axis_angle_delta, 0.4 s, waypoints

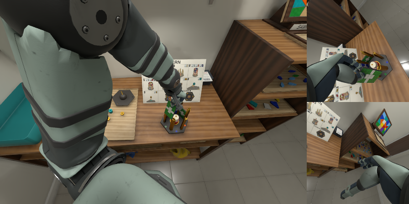R 403 -254 422, 1 0 -100, 100 0 1, 81, tips 13 -10 103, 18 89 104, 3 90 105, -11 90 102. L 429 129 249, -16 16 -97, -90 39 21, 1, tips 13 -31 104, 20 -45 105, 4 -44 105, -9 -36 47. Base. Head 33 53. Camera 115 38 684, 51 33 -80, 55 -84 0

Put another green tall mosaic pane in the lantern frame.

right position: 0.1 0.2 0.0; rotation: -0.99 0.10 0.10 0.2
left position: 0.1 -0.2 -1.6; rotation: -0.62 0.25 -0.74 0.3; gripper: 0.0; thumb: 0.0 -1.9 -0.8; index: -0.2 0.8 -0.3; middle: 0.0 0.9 -0.5; ring: 0.0 0.0 0.0
base: 0.0 0.0 0.0
